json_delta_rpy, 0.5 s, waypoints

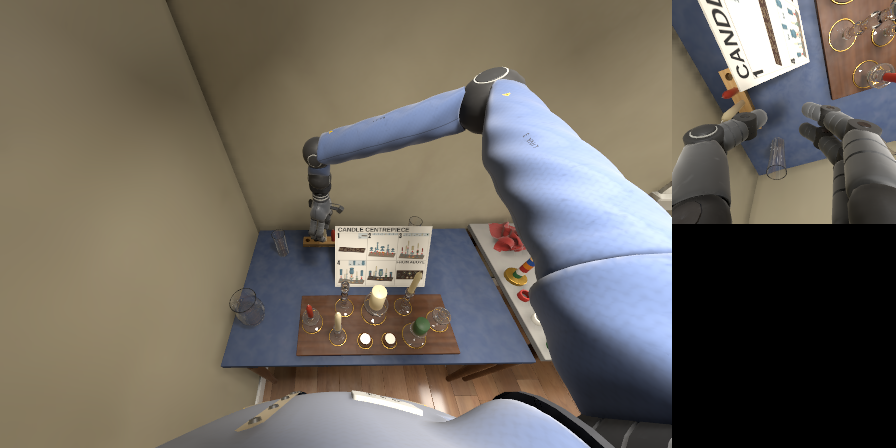R 746 45 279, -2 1 -100, -93 37 2, 44, tips 0 -34 177, 15 33 178, -15 32 178. Base. Camera 138 -5 984, 68 -1 -74, -1 -100 0

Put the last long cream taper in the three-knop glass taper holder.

{"arm": {"position": {"x": 154.4, "y": 5.3, "z": -72.4}, "rotation": {"roll": 0.0, "pitch": -0.9, "yaw": 0.0}, "thumb": {"thumb_x": 0.0, "thumb_y": 0.2, "thumb_z": 0.0}, "index": {"index_x": 0.0, "index_y": 0.3, "index_z": 0.1}, "middle": {"middle_x": 0.0, "middle_y": 0.3, "middle_z": 0.1}}}
